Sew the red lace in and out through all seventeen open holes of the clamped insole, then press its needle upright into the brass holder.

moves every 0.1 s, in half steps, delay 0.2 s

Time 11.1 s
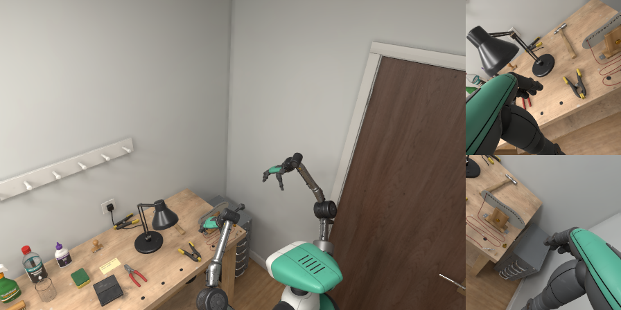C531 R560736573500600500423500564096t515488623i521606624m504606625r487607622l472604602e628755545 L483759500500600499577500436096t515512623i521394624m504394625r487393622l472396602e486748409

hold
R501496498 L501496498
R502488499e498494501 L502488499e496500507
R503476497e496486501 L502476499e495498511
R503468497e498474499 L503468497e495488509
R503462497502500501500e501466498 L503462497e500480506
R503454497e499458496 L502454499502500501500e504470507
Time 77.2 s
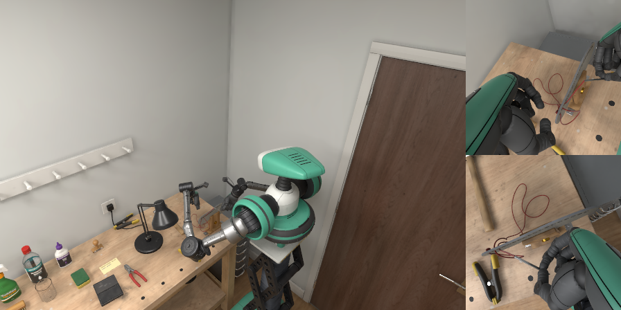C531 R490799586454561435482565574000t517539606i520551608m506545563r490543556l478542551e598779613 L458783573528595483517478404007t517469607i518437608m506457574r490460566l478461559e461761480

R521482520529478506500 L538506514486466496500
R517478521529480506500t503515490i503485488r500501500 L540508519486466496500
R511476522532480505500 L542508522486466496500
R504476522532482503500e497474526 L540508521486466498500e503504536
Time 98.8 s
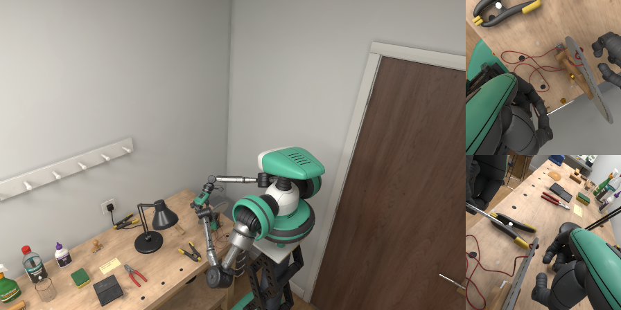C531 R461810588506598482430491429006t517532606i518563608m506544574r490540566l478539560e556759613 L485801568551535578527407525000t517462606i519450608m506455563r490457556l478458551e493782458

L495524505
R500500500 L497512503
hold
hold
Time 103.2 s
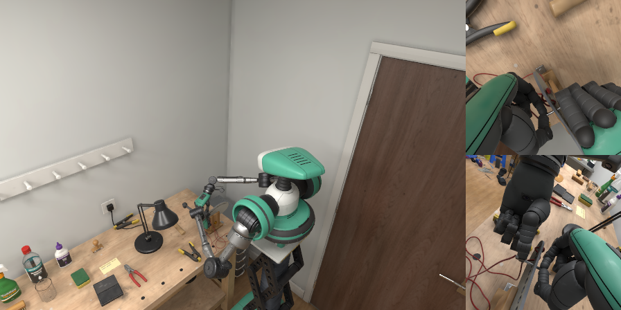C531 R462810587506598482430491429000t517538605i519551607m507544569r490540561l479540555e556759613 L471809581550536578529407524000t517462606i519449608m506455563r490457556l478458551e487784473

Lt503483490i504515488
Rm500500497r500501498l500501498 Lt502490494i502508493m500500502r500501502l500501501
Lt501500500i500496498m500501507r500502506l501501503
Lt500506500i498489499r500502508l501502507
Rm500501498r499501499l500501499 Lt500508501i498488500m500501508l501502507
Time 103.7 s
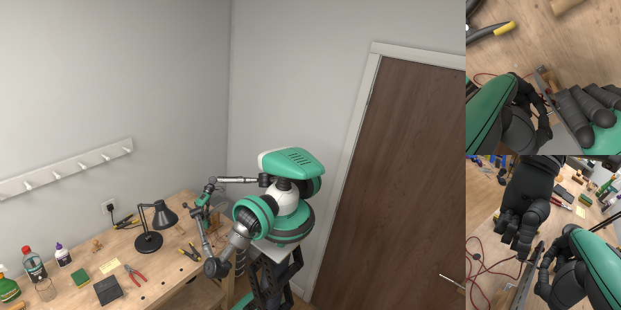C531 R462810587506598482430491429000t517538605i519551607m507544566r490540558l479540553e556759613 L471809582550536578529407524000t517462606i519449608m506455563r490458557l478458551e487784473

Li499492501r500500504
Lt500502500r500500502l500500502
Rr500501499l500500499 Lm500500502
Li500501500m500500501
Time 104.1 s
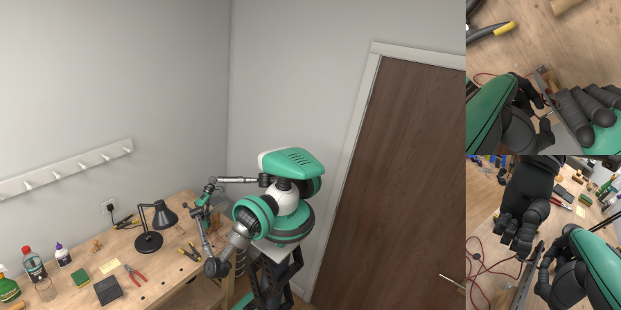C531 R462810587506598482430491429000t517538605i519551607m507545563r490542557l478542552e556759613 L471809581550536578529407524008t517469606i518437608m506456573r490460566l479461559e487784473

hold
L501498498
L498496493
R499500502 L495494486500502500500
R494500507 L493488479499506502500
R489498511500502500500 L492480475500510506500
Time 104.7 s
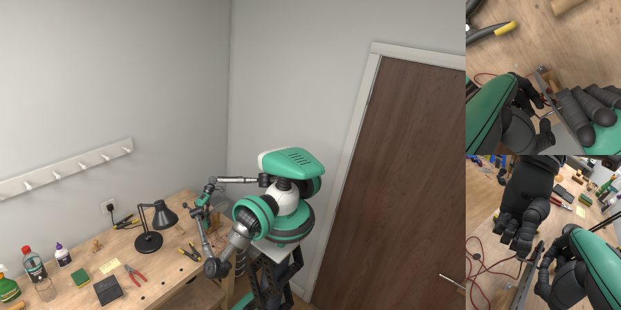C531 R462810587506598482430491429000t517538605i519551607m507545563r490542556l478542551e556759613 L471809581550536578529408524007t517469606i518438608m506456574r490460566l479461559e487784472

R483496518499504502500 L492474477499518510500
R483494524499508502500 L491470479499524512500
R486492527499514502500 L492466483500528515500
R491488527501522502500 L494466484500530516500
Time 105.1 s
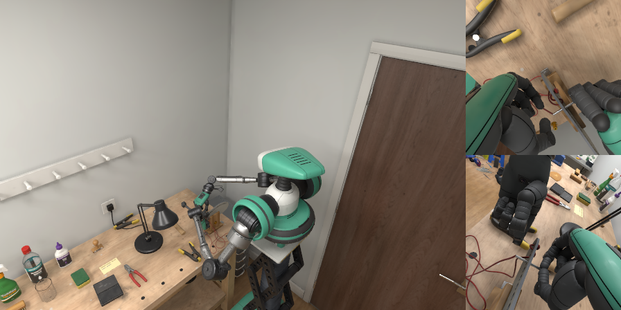C531 R459809590506598481429491430000t517538605i519551607m507545563r490542556l478542551e554758612 L469805576556539573536409521007t517469606i518438608m506456574r490460566l479461559e483781469

R500484523501528504500 L494464484500532516500
R504480522502534507500 L495464486500534516500
R509478519501536511500 L495464488502534517500
R510478517501536513500 L494466490502534515500
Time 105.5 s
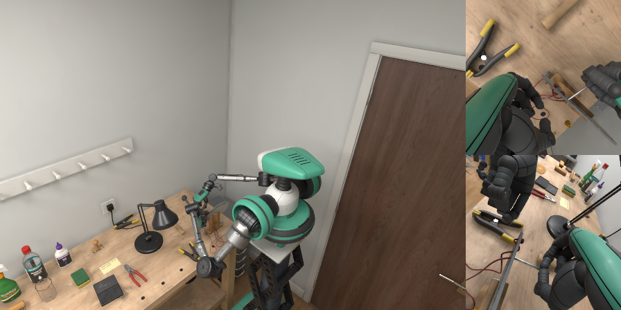C531 R457807594501598481420490440000t517538606i519551608m507545563r490542556l478542551e557758615 L468799572564546562548414513007t517469606i518438608m507456574r490460566l479461559e479777468

R512480518500534515500 L492468492502534515500
R510478517500534516500e555506525 L488470499502534517500
R510480515498536516500 L484472506502532517500
R510480515498536516500 L480474513500532516500
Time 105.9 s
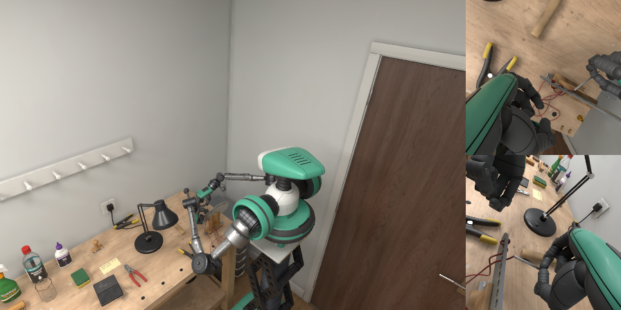C531 R459803598488598483409483462000t517538606i519551607m507545563r490542556l478542551e569761621 L467792569572553546560420499007t517469606i518438608m507456574r490460566l479461559e474773470

R510480517496536514500 L478478519500532516500
R510478517495536511500 L475478522501532519500
R510478515494536507500 L475480524501530519500
R511478511495536503500 L475480524499530520500
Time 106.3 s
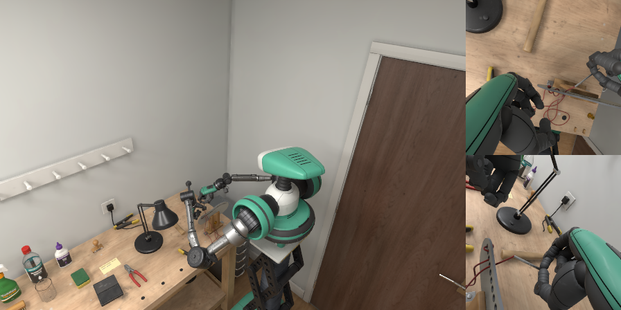C531 R460798602473596487405472487000t517538606i519551607m507545563r490542556l478542551e579763624 L463788571573562528567428484007t517469606i518438608m506456574r490460566l479461559e468769476

R512478509494536500500 L475480524499530520500
R511476507492536498500 L479482525499530520500
R511474505493536494500 L482488528499530520500
R512474503494536492500 L486492529499530520500
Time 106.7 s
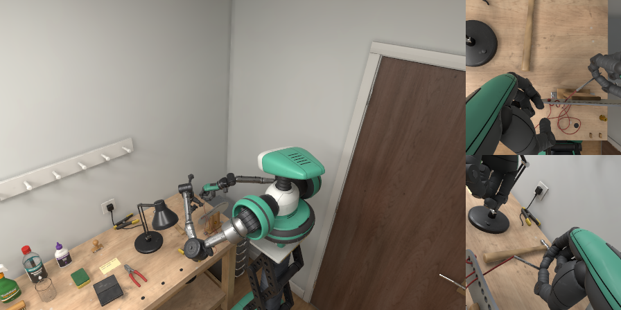C531 R462794605467594490406469513000t517538606i519551607m507545563r490542556l478542551e584768622 L457784575569572512571437468007t517469606i518438608m507456574r490460566l479461559e463765484

R512474501492536490500 L491500533499528520500
R510476501492536490500 L495506534499528520500
R505478497494536490500 L498508537497528520500
R502482494496536491500 L499510535497528518500
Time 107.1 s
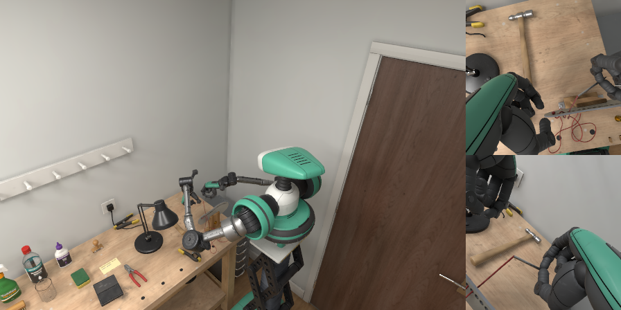C531 R465789606470595493411475538000t517538606i519551607m507545563r490542556l478542551e582771619 L454783581559581497571447454007t517469606i518438608m506456574r490460566l479461559e461761493

R495488488498534491500 L502510532500524515500
R491494487500530494500 L502508523501520513500
R489498487501522498500 L500504515500514508500
R492498490500516500500 L500502506
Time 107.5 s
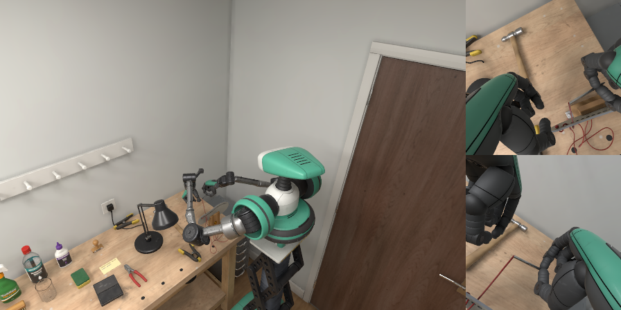C531 R465785605475597497424482563000t517538606i519551607m507545563r490542556l478542551e573772614 L453785588545588485566455439007t517469606i518438608m506456574r490460566l479461559e461759501

L501500502499502502500
hold
hold
hold
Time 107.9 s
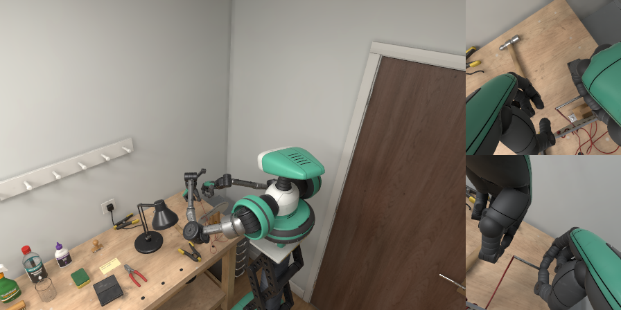C531 R464785603475597500430482570000t517538606i519551607m507545563r490542556l478542551e570772612 L453786589542589482564457437007t517469606i518438608m507456574r490460566l479461559e461758502

R500500500 L500500500
hold
hold
R500500500 L503500503502500499500
L508500508
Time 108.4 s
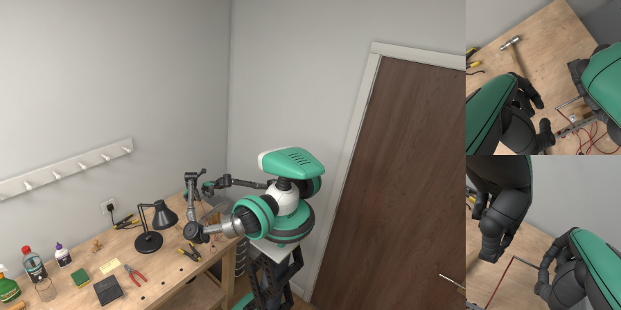C531 R464785603475597500430482570000t517538606i519551607m507545563r490542556l478542551e570772612 L453786590542589482564457437007t517469606i518438608m506456574r490460566l479461559e461758502

L517500515502502499500
L520500520502502499500
L520500520503500497500
L516500517503500497500
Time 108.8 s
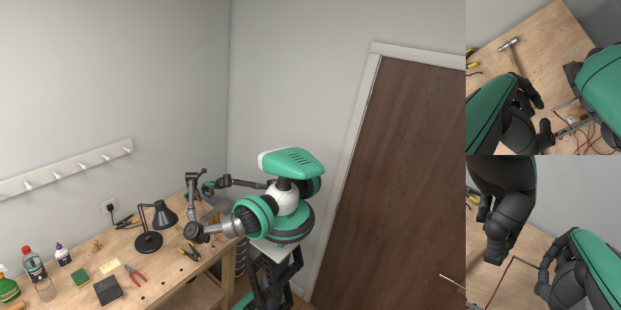C531 R464785603475597500430482570000t517538606i519551607m507545563r490542556l478542551e570772612 L455786592542589483563458435007t517469606i518438608m506456574r490460566l479461559e461759504

L511500511
hold
hold
L500500500t500499500i500501500
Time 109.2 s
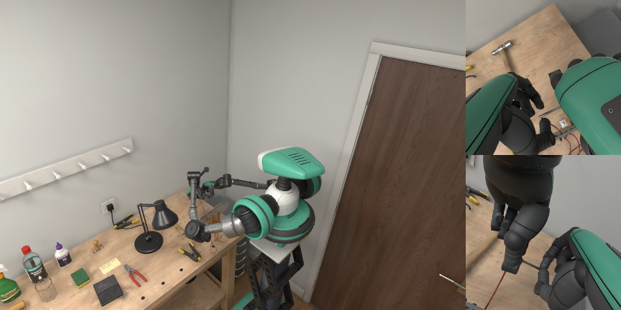C531 R464785603475597500430482570000t517538606i519551607m507545563r490542556l478542551e570772612 L458786595544589484563458435007t517469606i518438608m507456574r490460566l479461559e462759506

Lt500495500i500505500
hold
Li501505500
Li501505500
Lt500499500i501505500
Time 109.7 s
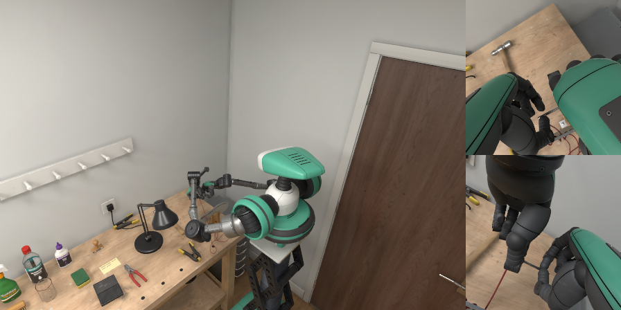C531 R464785603475597500430482570000t517538606i519551607m507545563r490542556l478542551e570772612 L458786595544589485563458435000t517464606i518443608m507456574r490460566l479461559e462759506

Rt503516490r500501500 Lt500498500i500505500
Lt500497500
Lt500497500i500501500
Lt501497498i501504497m500500499
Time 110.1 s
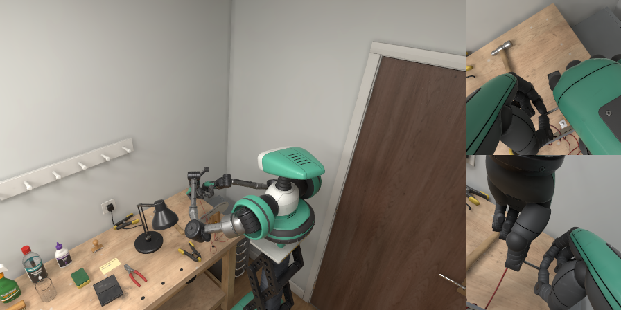C531 R464785603475597500430482569000t517538606i519551607m507545563r490543556l478542551e570772612 L458786595544589485563458435000t517463606i519448608m507456574r490460566l479461559e462759506

Lm500500498r500500498l500500499
Lt501497498i501505497m500500497l500500498
Lr500500498
Lr500500498
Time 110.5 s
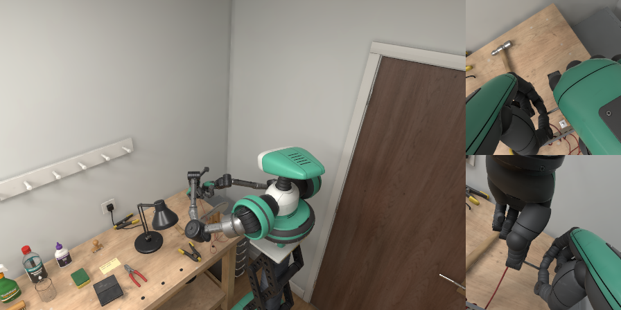C531 R464785603475597500430482569000t517538606i519551607m507545563r490543556l478542551e570772612 L458786595544589485563458435000t518462606i519448608m507456573r490460565l479461559e462759506

Lt500496498i501505497m500500499l500500499
Rt503514491i503487491
Rt501507496i501494496 Lt500494497i501506496m500500498r500499498l500499498
Rt500499500i500500501
Ri500501500 Lt501493497i502507496m500500498
Rt500498500i500502500
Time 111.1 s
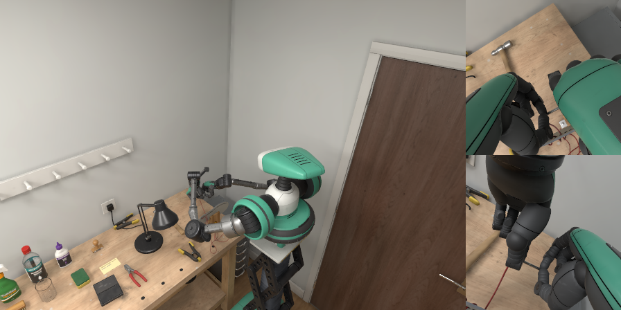C531 R464785603475597500430482569000t517538606i519551608m507545563r490543556l478542551e570772612 L458786595544589485563458435000t518462606i519448608m507456570r490459562l478460556e462759506

Rt500498500i500503500 Lt500492496i500509495m500500499r500500499l501500499
Rt500496500i499504500 Lt500492496i496510493m500500499
Rt500493501i499510500m500499505r500498503l501498504 L500498500502500501500t502490494r500500499
Rt500495501i499508500m500498507r500499503l500499503 Li500510493m500500499r500499499l500500499
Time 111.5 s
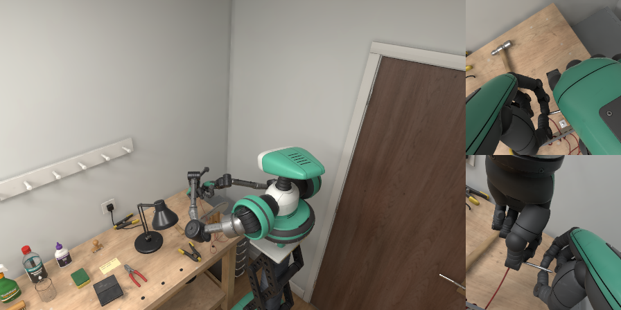C531 R464785603475597500430482570000t517535606i519554608m507545563r490543556l478542551e570772612 L458786595544589484563458435000t516461606i522449608m507456568r490459560l479460555e462759506

Rm500498507r500498506l501498506
Rt501501500m500500506r500499504l500499503 Lt504489494i501511492m500500499r500499499
Rl500500503
Rt500501500m500501503r500500502l500500502 Lt505487493i503512491m500499498r500500499l500499499
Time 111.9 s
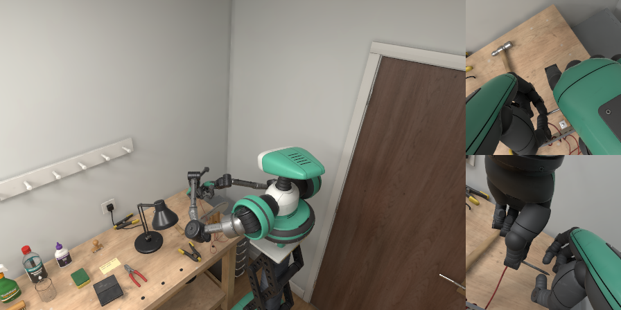C531 R464785603475597500430482570007t517530607i518562608m507543571r490541562l478539556e570772612 L458786595544589485563458434000t516461606i519449608m507456567r490458559l479460554e462760505

R507496506r500500502
R515494512r500500502l501500502e513494514 Lt505486492i503513490r499500498
R528490520498502499500r500500502 L499490502502498499500
R537486523496504499500 L498476506507496496500t505485491i504514489m500500499l500500499
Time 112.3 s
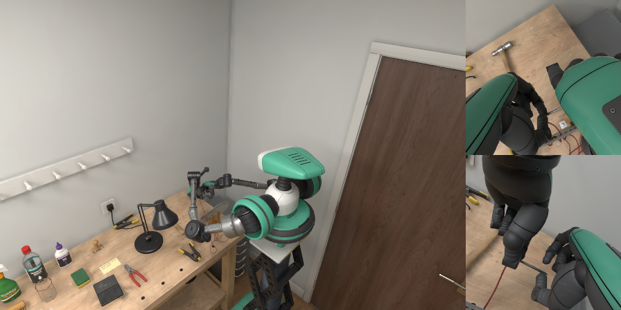C531 R465785604475597500430482570007t518531607i518562608m507544574r490541564l478539558e570772612 L458786595544589485563458434000t516461606i519449608m507455565r490458559l478459553e462760505

R541488517488510499500 L496454514515490492500
R539492509482514499500 L494434521520486487500t505484490i504515488m500500499r500499499
R536496497476518498500 L498418529525484484500
R533500492472522497500 L501410534528482483500
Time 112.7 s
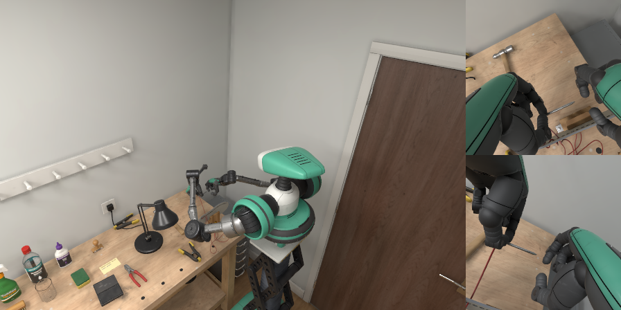C531 R472782608476597495434487574007t517531607i518562608m507544574r490541566l479540559e576772615 L458780597548588494564460435000t516461606i519449608m507455564r490458557l478459552e462759505

R533502486468522497500 L507404537528482481500
R531506486467520499500 L508402538527482478500
R528508483467520499500 L512400539527482478500e498482524
R526512482465520499500 L511398536526482480500
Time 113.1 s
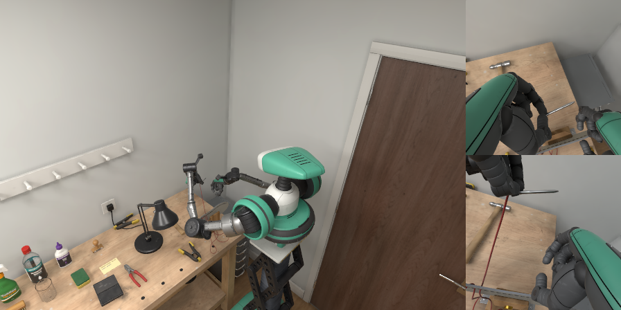C531 R479782605475594479445504584007t517531607i518562608m507544574r490541566l479540559e579775613 L458761605558580516568464436000t516461606i519449608m507455564r490457557l478459552e462757508

R524514480465520499500 L512396532526486480500t506483490i504516488m500500499r500500499l500499499
R524516480465518499500 L513394530528486481500
R525516478467518499500 L513394528528488483500
R525516478468520497500e521518477 L514394526525488484500
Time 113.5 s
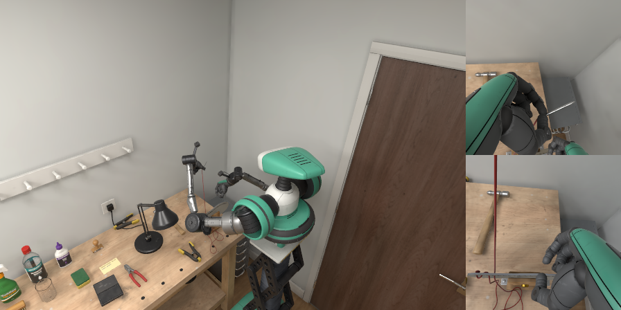C531 R484785601471587460458526587007t517531607i518562608m507544574r490541566l479540559e582780608 L461739613566565537570466437000t516461606i519449609m507455563r490457556l478458551e462753514

R522518479468520497500 L512392526525488486500
R518516478468520495500 L510390523525488486500
R513518475469520494500 L509392519524488488500
R507518475469522494500 L507390514523488490500
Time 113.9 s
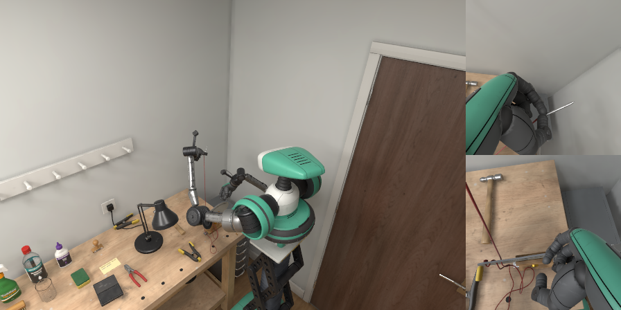C531 R489788595464574444472549583007t517531607i518562608m507544574r490541566l479540559e587785601 L464713620568548555572470437000t516461606i519449609m507455563r490457556l478458551e463747522

R502520471469524494500e503512480 L500390506523486492500
R499520473471524492500e504506493 L494390498523486492500
R496522470473524491500e502502499 L488392491522488494500
R495520472472526490500e503500497 L483390485522488494500
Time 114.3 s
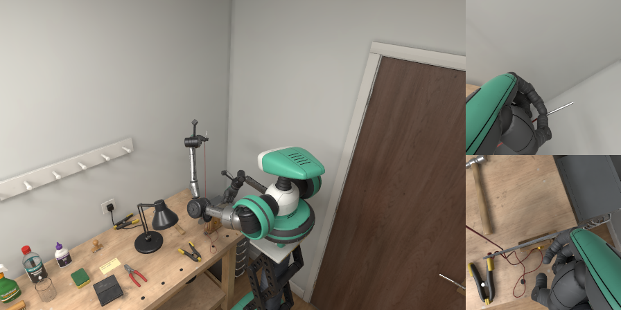C531 R490792589457563435488567573007t517531607i518562608m507544574r490541566l479540559e588788597 L464690622565533568576475440000t516461606i519449609m507455563r490457556l478458551e463739527

R496520470472526490500e506500500 L484390481522488494500e487446494
R496520470473526493500e507502496 L487390480522488494500e485442488
R496522470473526493500e508508486 L487390478520488495500
R496522468473526493500e509506490 L489390478520486495500
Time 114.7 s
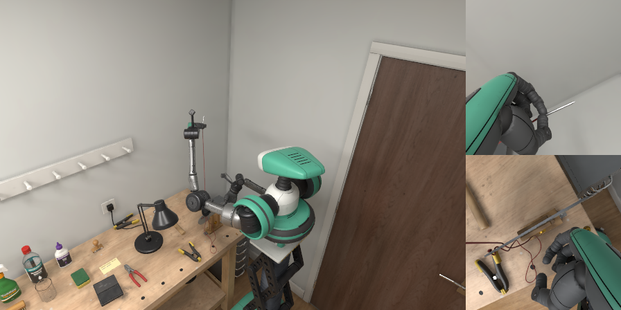C531 R488796583449552432505581559007t517531607i518562608m507544574r490541566l479540559e588788596 L461666620560519577580481443000t516461606i519449609m507455563r490457556l478458551e461728527

R498520470473526493500e511506489 L491388479522486494500
R497518472474524495500e513506489 L493390481522486494500
R498514477478520496500e513506491 L489390478521486493500
R498512483484514498500e511502499 L488392476521486491500e505436491
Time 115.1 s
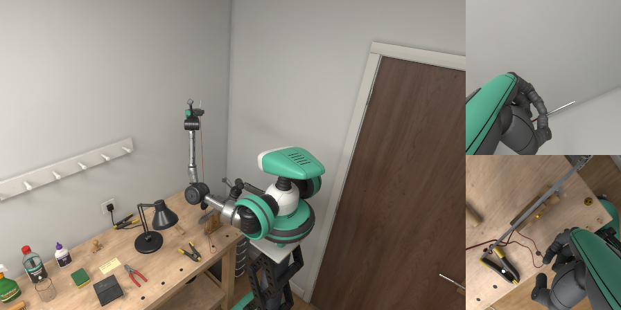C531 R487800576438542434518590540007t517531607i518562608m507544574r490541566l479540559e591789593 L458643616553505585584486448000t516461606i519449609m507455563r490457556l478458551e462716528

R499508489490508499500e508502500 L485394473522484489500e503436482
L479394470522482489500e508438486
R501500498498500499500 L480396468522482489500
L486394467522482489500
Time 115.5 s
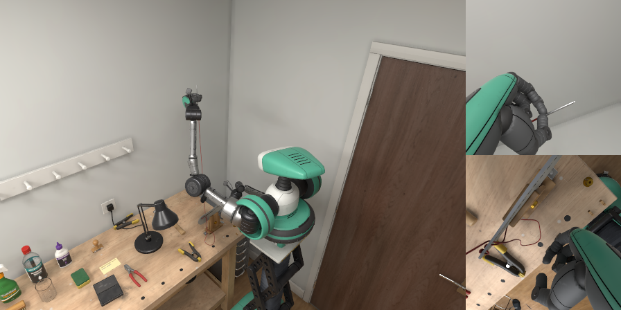C531 R486802574434537435522593531007t517531607i518562608m507544574r490541566l479540559e592790593 L455623611545491589588487454000t516461606i519449609m507455563r490457556l478458551e462706527

L492394469523482490500e521434485
L496394468525482492500e522432481
L498394462526480495500e528438483
L499396458526480497500e534442490
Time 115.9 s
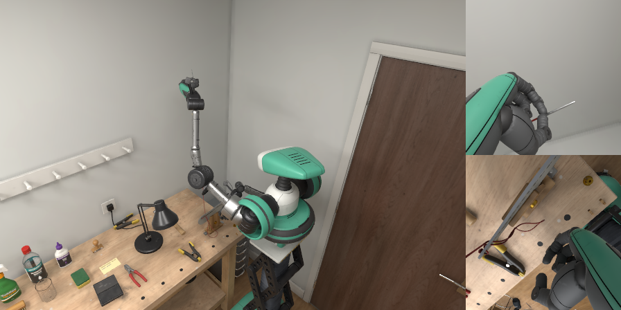C531 R486802574434537434522593530007t517531607i518562608m507544574r490541566l479540559e592790593 L451600605533474591592487463000t516461606i519449609m507455563r490457556l478458551e466692525

L497402458529480500500e533448492
L494406459531478500500e533454492
L493414463531480500500
L495420465532480503500
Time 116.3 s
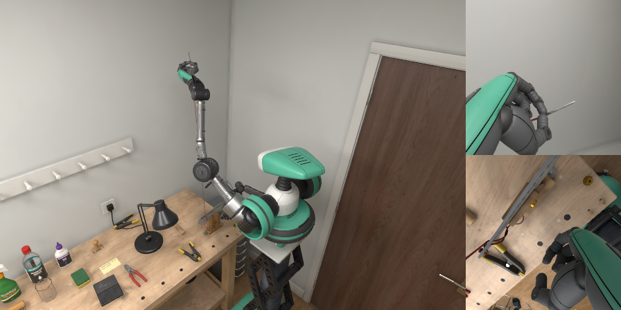C531 R486801574434537434522593531007t517531607i518562608m507544574r490541566l479540559e592790593 L450576595518454587597493476000t516461606i519449609m507455563r490457556l478458551e474678522

L496430468532484505500
L498438470531486506500
L497448472528490505500
L499458475526494505500
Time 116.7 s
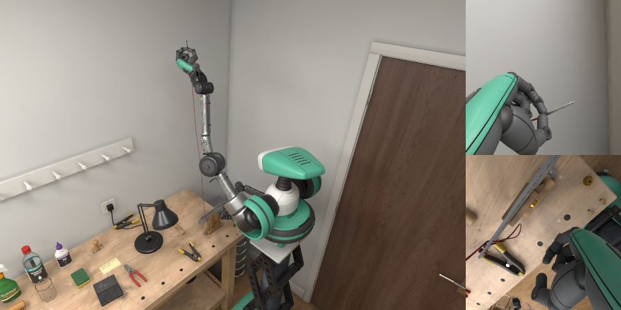C531 R486801574434537434522593531007t517531607i518562608m507544574r490541566l479540559e592790593 L449560588510436576599500486000t516461606i519449609m507455563r490457556l478458551e481671521

L499468479522496504500
L500478485515498504500t504483489i504516487
L500488492
hold
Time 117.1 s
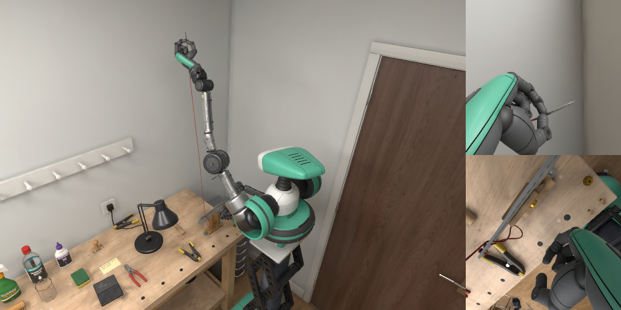C531 R486801574434537434522593531007t517531607i518562608m507544574r490541566l479540559e592790593 L449553583511426566599505490000t516461606i519449609m507455563r490457556l478458551e485668521

hold
hold
hold
hold
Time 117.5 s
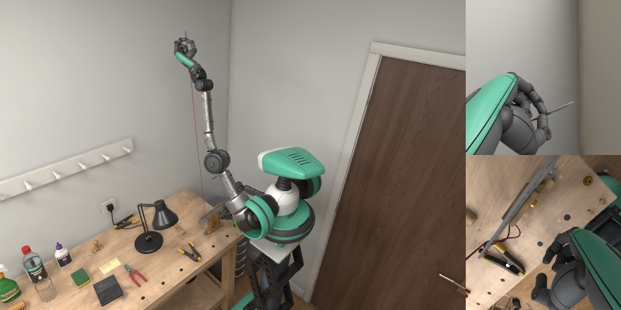C531 R486801574434537434522593531007t517531607i518562608m507544574r490541566l479540559e592790593 L449552583511425565599506490000t516461606i519449609m507455563r490457556l478458551e485668521

hold
L499504504498500499500
L500512508492500498500
L500526516485502496500
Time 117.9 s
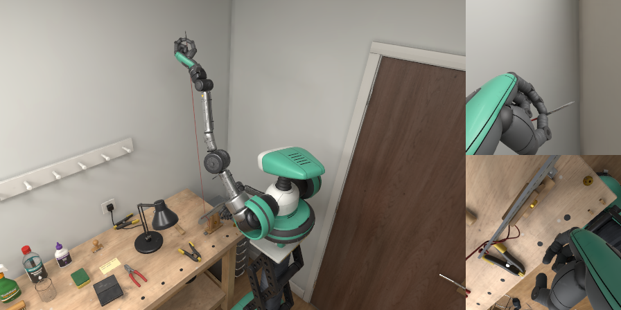C531 R486801574434537434522593531007t517531607i518562608m507544574r490541566l479540559e592790593 L449553583511425566599506490000t516461606i519449609m507455563r490457556l478458551e485668521

L500540525477506494500
L502554532471510492500
L503564534467514493500
L505572535466516495500
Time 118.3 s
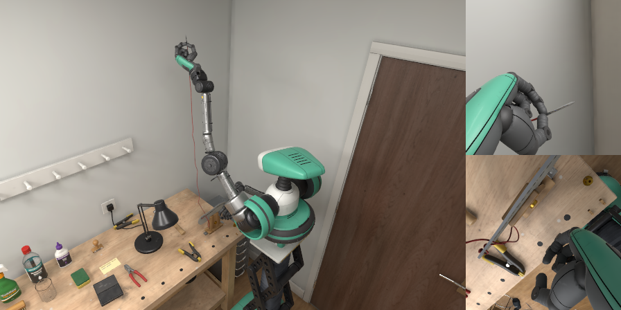C531 R486801574434537434522593531007t517531607i518562608m507544574r490541566l479540559e592790593 L449561588510435576599499486000t516461606i519449609m507455563r490457556l478458551e481672522

L505578535466518495500e466534497
L506586539468520497500e463538498
L506592541469520500500
L505598543470520502500
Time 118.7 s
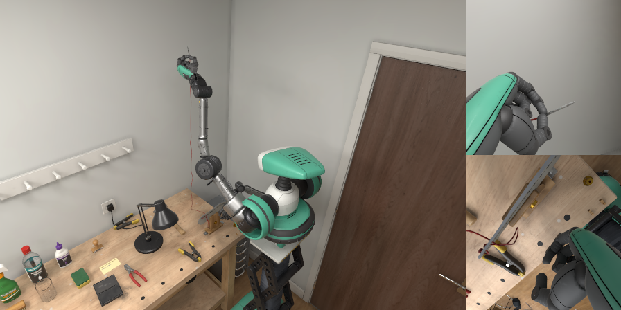C531 R486801574434537434522593531007t517531607i518562608m507544574r490541566l479540559e592790593 L450578596518454587597491475000t516461606i519449609m507455563r490457556l478458551e474679522

L503602542472520505500
L502604538476520506500
L504604532479520509500
L508604531484522514500e467572499
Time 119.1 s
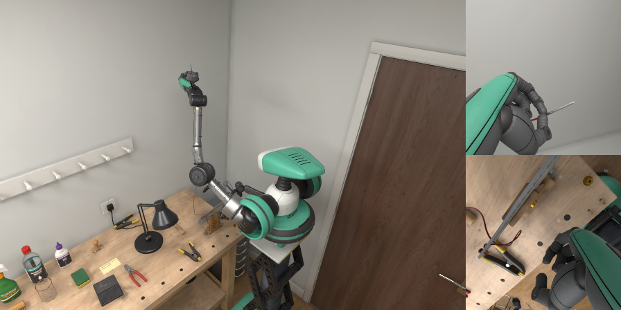C531 R486801574434537434522593531007t517531607i518562608m507544574r490541566l479540559e592790593 L451600605531472591593487464000t516461606i519449609m507455563r490457556l478458551e466691524

L514604531488522522500e469576498
L518604532493522525500e474582497
L519604530495522528500
L515608529496522530500
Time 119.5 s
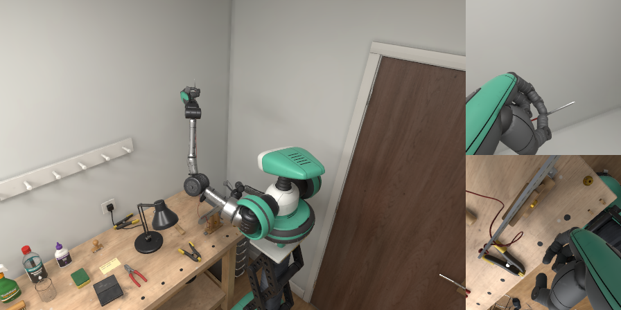C531 R486801574434537434522593531007t517531607i518562608m507544574r490541566l479540559e592790593 L455622611547485587587496452000t516461606i519449609m507455563r490457556l478458551e460707524

L512608524497522532500
L511608522498522531500
L509608521498522531500
L509608521496522530500
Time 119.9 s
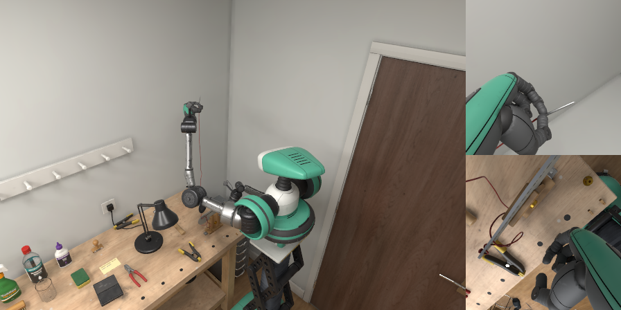C531 R486801574434537434522593531007t517531607i518562608m507544574r490541566l479540559e592790593 L458645616562499579578513439000t516461606i519449609m507455563r490457556l478458551e458724522

L511608522496520530500
L513608520495522532500
L515608521495522532500
L516608519496522530500
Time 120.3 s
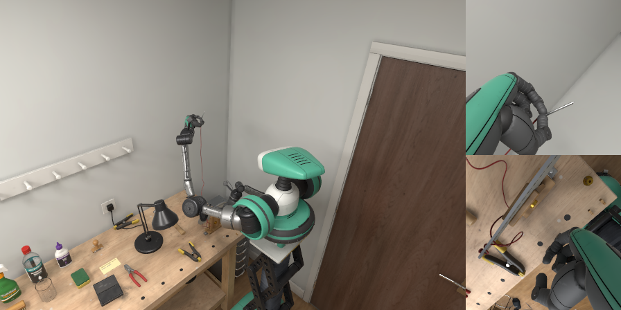C531 R486801574434537434522593531007t517531607i518562608m507544574r490541566l479540559e592790593 L460666620570513570566525429000t516461606i519449609m507455563r490457556l478458551e458734521

L516608517496522530500
L512608508496524530500
L507606498496524530500
L496606484494524529500
